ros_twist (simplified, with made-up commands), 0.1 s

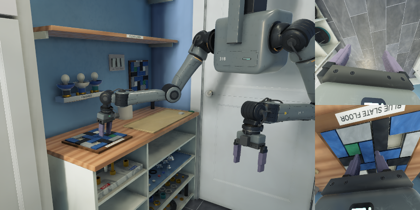R 556 -488 46, 6 -14 -99, 92 39 0, 45. L 268 218 55, 9 5 -99, 2 100 5, 94. Base. Camera 1032 674 465, -57 -79 -21, -81 59 0

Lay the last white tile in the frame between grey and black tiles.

right_twist: {linear: {x: -0.121, y: -0.046, z: 0.020}, angular: {x: 0.00, y: 0.00, z: -0.04}}
right_gripper: {position: 0.045}
left_twist: {linear: {x: 0.000, y: 0.000, z: 0.000}, angular: {x: 0.00, y: 0.00, z: 0.00}}
left_gripper: {position: 0.094}
cmd_vel: {linear: {x: 0.000, y: 0.000}, angular: {z: 0.00}}
